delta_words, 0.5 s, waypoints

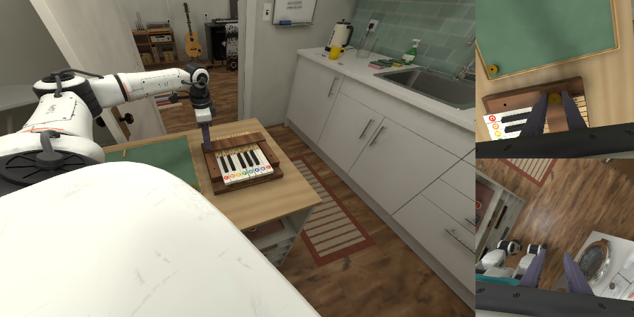R 372 274 -138, 0 100 1, 66 0 -75, 40. L -122 446 546, 0 100 0, -25 0 97, 32. Base. Head 48 44. Camera 1349, 0 70 72, 100 0 0

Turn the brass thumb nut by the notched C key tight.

R right 0 L near 1 cw 31 close 32 B500500500
